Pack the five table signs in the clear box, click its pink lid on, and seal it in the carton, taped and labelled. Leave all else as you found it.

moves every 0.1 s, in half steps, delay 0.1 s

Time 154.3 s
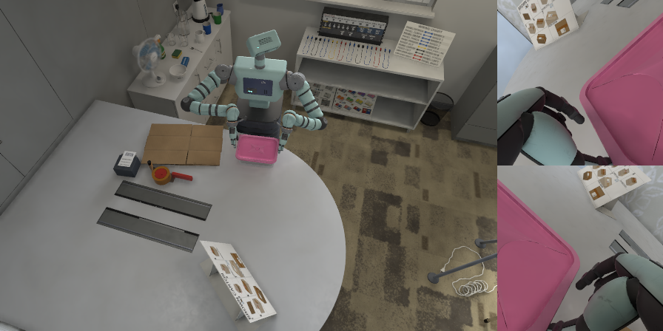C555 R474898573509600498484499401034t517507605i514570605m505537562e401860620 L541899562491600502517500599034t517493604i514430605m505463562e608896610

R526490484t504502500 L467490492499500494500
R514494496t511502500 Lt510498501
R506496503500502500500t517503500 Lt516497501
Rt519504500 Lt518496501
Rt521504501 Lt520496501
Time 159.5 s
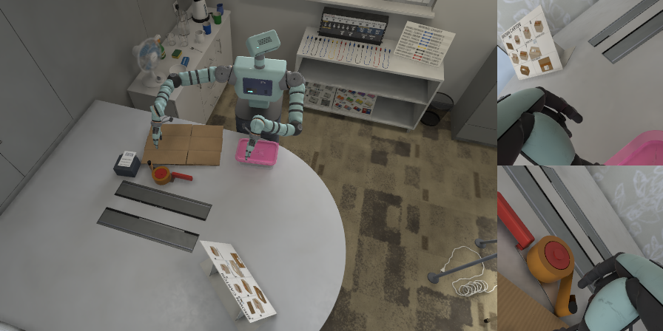C555 R358887564492600501482500402038t513505604i513574606m505537562e378847659 L492887542482598503519501598038t512496604i513426606m505463562e565881587

hold
hold
L504498501
hold
hold
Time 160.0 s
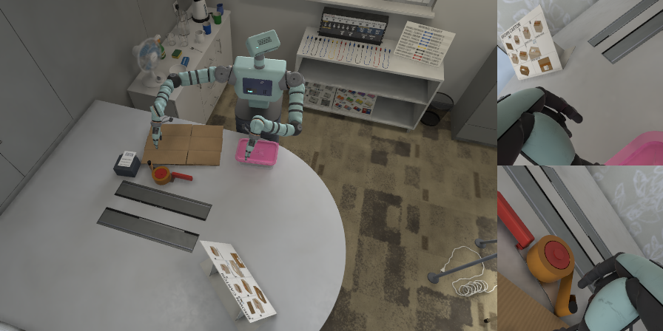C555 R358887564492600501482500402038t513505604i513574606m505537562e378847659 L492887541482598503519501598038t512496604i513426606m505463562e565881587

hold
hold
Le511484490
L503496504e535450477
Le546424469
Le543412472
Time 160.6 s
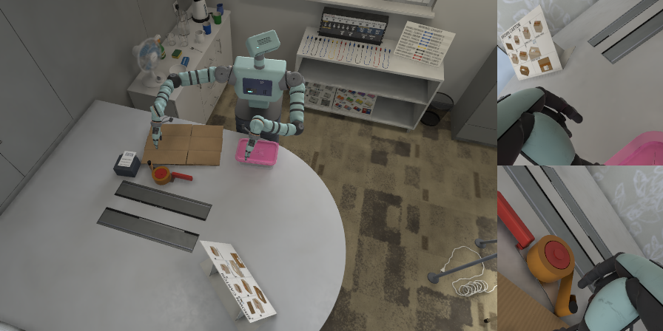C555 R358887564493600501482500402038t513505604i513574606m505537562e378847659 L491887542482598502519501598038t512496604i513426606m505463562e571872583

Le537408479
Le526404484
Le515406490
Le507408495
Le504436499
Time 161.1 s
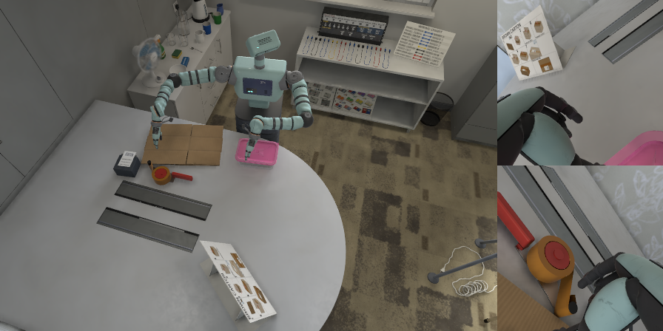C555 R358887564492600501482500402038t513505604i513574606m505537562e378847659 L492887542482598502519501598038t512496604i513426606m505463562e578846579

hold
L504494501
hold
hold
B499499500
